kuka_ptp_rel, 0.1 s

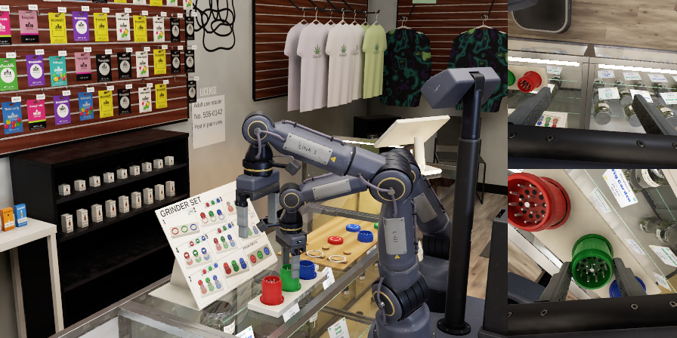R joints -72 58 -44 72 22 75 157, 407 151 74, 0 0 -100, 82 -58 0, 55. L joints -23 0 -46 60 -20 111 -32, 308 472 323, 0 0 -100, 0 100 0, 110. Torso joints 536. Base. Camera -368 1510 748, 54 -81 -23, -83 -55 0

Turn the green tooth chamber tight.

R: PTP_REL {A1 -0.04, A2 -0.10, A3 -0.04, A4 -0.04, A5 -0.04, A6 0.12, A7 0.02}
R: GRIP(67.9)
L: PTP_REL {A1 -0.06, A2 -0.06, A3 0.06, A4 0.05, A5 -0.07, A6 0.01, A7 0.07}
